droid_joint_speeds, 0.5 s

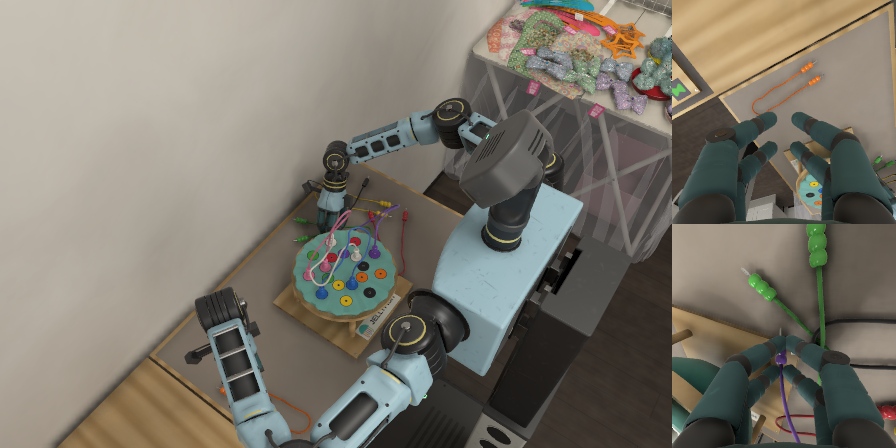R joints 76 29 -104 66 -69 62 -72, 511 -115 40, -16 35 -92, 14 -92 -37, 0, tips 19 -3 132, 19 8 132, -19 6 132, -19 -12 132. L joints 68 91 -66 122 -84 91 5, 363 362 233, -4 -8 -100, 90 -44 0, 14, tips 19 15 131, 19 -15 131, -19 -15 131, -19 15 131. Torso joints 752. Base. Camera -92 681 1360, 36 -49 -79, -80 -60 0

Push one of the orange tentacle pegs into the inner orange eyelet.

[0.33, -0.20, 0.00, -0.15, 0.13, 0.64, -0.06, 1.00, 0.000, 0.018, -0.014, 0.000, -0.025, -0.023, 0.000, -0.025, -0.024, 0.000, 0.025, -0.022, -0.01, 0.00, -0.01, 0.00, -0.01, -0.01, 0.00, 0.87, 0.000, 0.000, 0.000, 0.000, 0.000, 0.000, 0.000, 0.000, 0.000, 0.000, 0.000, 0.000, 0.005, 0.000, 0.000, 0.000]
